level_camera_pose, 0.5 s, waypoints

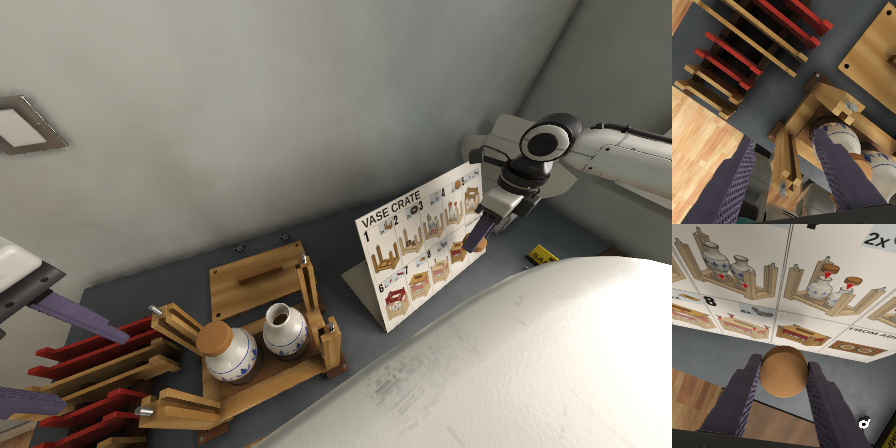R 336 425 342, 0 100 0, 79 -1 62, 46. L -295 306 59, 1 100 1, 37 -1 93, 62. Base. Head -30 47. Camera 578, 0 73 68, 100 0 0
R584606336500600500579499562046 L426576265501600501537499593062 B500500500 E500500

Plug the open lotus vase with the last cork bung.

R556599323500600500579500562036 L415575259500600500537500593062
